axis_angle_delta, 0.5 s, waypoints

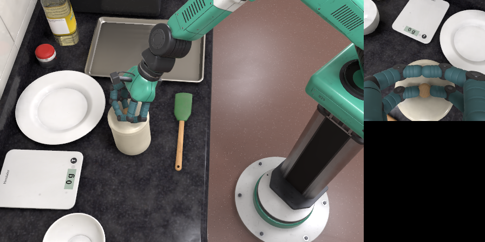R 595 -364 163, 56 -15 -81, -26 -97 0, 0, tips 18 -9 125, 18 4 123, -18 15 129, -18 -15 129. Camera 825 120 1002, -35 -37 -86, -75 66 2

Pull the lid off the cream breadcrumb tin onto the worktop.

position: 0.0 0.0 0.0; gripper: 1.3; thumb: 0.0 -0.6 0.5; index: 0.0 1.0 0.8; middle: 0.0 0.0 0.2; ring: 0.0 0.0 0.2
